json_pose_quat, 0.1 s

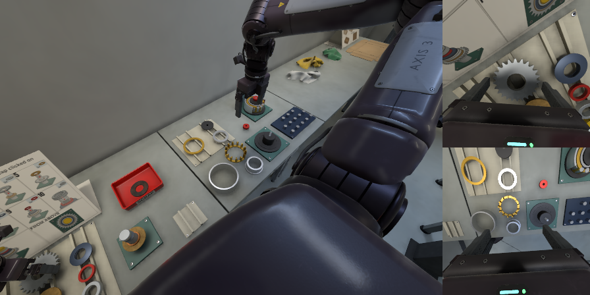R 416 -462 282, 0 0 -100, 0 -100 0, 110. L 497 379 43, 0 0 -100, -61 -80 0, 110. Base. Camera 112 -50 673, 46 -41 -79, -66 -75 0
{"right": {"position": [0.416, -0.462, 0.282], "rotation": [0.001, -1.000, 0.000, 0.001], "gripper": 0.110}, "left": {"position": [0.497, 0.379, 0.043], "rotation": [0.001, -0.948, 0.320, -0.001], "gripper": 0.110}, "base": [0.000, 0.000, 0.000]}

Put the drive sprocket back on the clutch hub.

{"right": {"rotation": [0.001, -1.000, 0.000, 0.000]}, "left": {"position": [0.497, 0.379, 0.031], "rotation": [0.001, -0.948, 0.320, 0.000], "gripper": 0.093}}
